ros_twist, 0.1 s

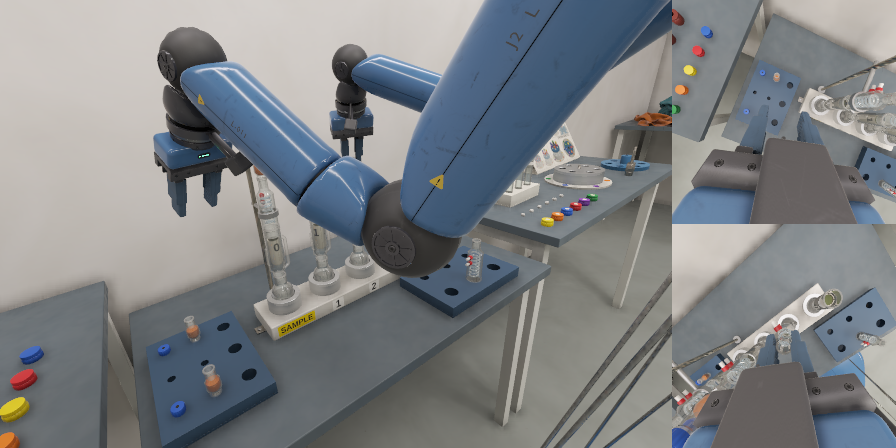R 675 2 365, 30 -17 -94, -50 -86 0, 21. L 596 402 383, 49 9 -87, 17 -98 0, 43. Camera 41 509 533, 76 -53 -39, -60 -80 -9

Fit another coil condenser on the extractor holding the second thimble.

right_twist: {linear: {x: 0.000, y: 0.000, z: 0.000}, angular: {x: 0.00, y: 0.00, z: 0.00}}
right_gripper: {position: 0.042}
left_twist: {linear: {x: 0.000, y: 0.000, z: 0.000}, angular: {x: 0.00, y: 0.00, z: 0.00}}
left_gripper: {position: 0.043}
